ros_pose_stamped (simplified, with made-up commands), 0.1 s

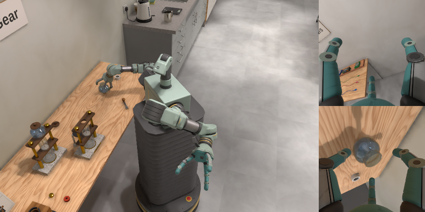R 217 -740 113, 24 -52 -82, 35 -74 57, 107, tips 0 -62 146, 53 31 146, -53 31 147. L 201 625 545, 69 72 -7, 72 -69 0, 142, tips 0 82 147, 71 -41 147, -71 -41 147. Base. Camera 619 1147 1500, -33 -68 -66, -90 44 -1
right_pose: {position: {x: 0.2171, y: -0.7399, z: 0.1129}, orientation: {x: 0.931, y: 0.208, z: 0.063, w: 0.294}}
right_gripper: {position: 0.1073}
right_thumb: {thumb_x: 0.0000, thumb_y: -0.0618, thumb_z: 0.1465}
right_index: {index_x: 0.0534, index_y: 0.0308, index_z: 0.1465}
right_middle: {middle_x: -0.0530, middle_y: 0.0309, middle_z: 0.1466}
left_pose: {position: {x: 0.2014, y: 0.6248, z: 0.5451}, orientation: {x: -0.674, y: -0.287, z: -0.625, w: 0.269}}
left_gripper: {position: 0.1421}
left_thumb: {thumb_x: 0.0000, thumb_y: 0.0820, thumb_z: 0.1466}
left_index: {index_x: 0.0711, index_y: -0.0410, index_z: 0.1465}
left_middle: {middle_x: -0.0711, middle_y: -0.0411, middle_z: 0.1465}
base: {forward: 0.0000, left: 0.0000, turn_left: 0.000}

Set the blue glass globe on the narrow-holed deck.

right_pose: {position: {x: 0.2206, y: -0.7492, z: 0.0822}, orientation: {x: 0.931, y: 0.202, z: 0.065, w: 0.295}}
right_gripper: {position: 0.1077}
right_thumb: {thumb_x: 0.0000, thumb_y: -0.0620, thumb_z: 0.1464}
right_index: {index_x: 0.0538, index_y: 0.0309, index_z: 0.1464}
right_middle: {middle_x: -0.0533, middle_y: 0.0311, middle_z: 0.1466}
left_pose: {position: {x: 0.2013, y: 0.6247, z: 0.5452}, orientation: {x: -0.674, y: -0.288, z: -0.625, w: 0.268}}
base: {forward: 0.0000, left: 0.0001, turn_left: 0.000}
